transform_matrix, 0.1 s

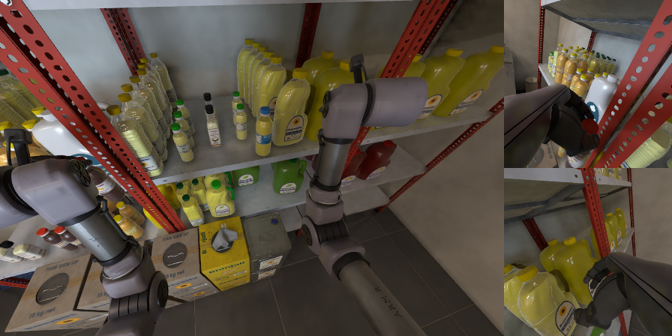R 617 -349 1393, 76 22 -61, 28 -96 0, 46, tips 15 16 124, 23 77 126, 5 77 126, -11 40 66, -27 38 60. L 608 319 1343, 75 -26 -61, -33 -94 0, 26, tips 16 -26 124, 22 -66 125, 5 -68 125, -12 -43 56, -28 -40 50. Base. Camera 236 -19 1632, 65 -16 -74, -24 -97 0
right matrix: 0.589 0.276 0.760 0.617 0.169 -0.961 0.218 -0.349 0.791 0.000 -0.612 1.393; gripper: 0.046; thumb: 0.015 0.016 0.124; index: 0.023 0.077 0.126; middle: 0.005 0.077 0.126; ring: -0.011 0.040 0.066; little: -0.027 0.038 0.060
left matrix: 0.579 -0.331 0.745 0.608 -0.204 -0.944 -0.260 0.319 0.789 -0.002 -0.614 1.343; gripper: 0.026; thumb: 0.016 -0.026 0.124; index: 0.022 -0.066 0.125; middle: 0.005 -0.068 0.125; ring: -0.012 -0.043 0.056; little: -0.028 -0.040 0.050
base: 0.000 0.000 0.000

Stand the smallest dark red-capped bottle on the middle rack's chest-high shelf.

right matrix: 0.589 0.276 0.760 0.617 0.169 -0.961 0.218 -0.349 0.791 0.000 -0.612 1.394; ring: -0.012 0.040 0.065
left matrix: 0.579 -0.331 0.746 0.608 -0.204 -0.944 -0.260 0.318 0.790 -0.001 -0.613 1.343; gripper: 0.011; thumb: 0.017 -0.037 0.122; index: 0.022 -0.060 0.124; middle: 0.005 -0.062 0.123
base: 0.001 -0.005 0.000
